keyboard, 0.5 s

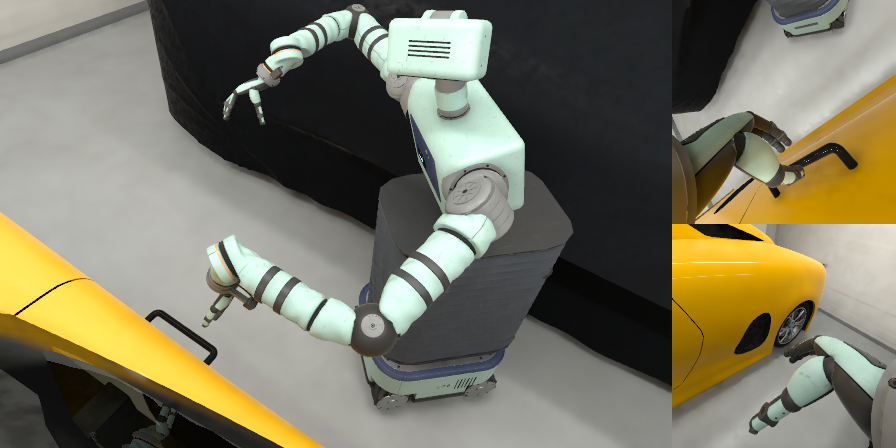R -209 713 1072, -8 87 -48, -98 2 19, 81, tips 13 -10 103, 18 89 104, 3 90 105. L -223 868 555, -49 75 -44, -15 -57 -80, 31, tips 13 -18 104, 18 -61 106, 4 -61 105. Camera 1608, 4 72 70, 100 -5 0

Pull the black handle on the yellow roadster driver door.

L> a5 f7 s9 k7 e12 l10
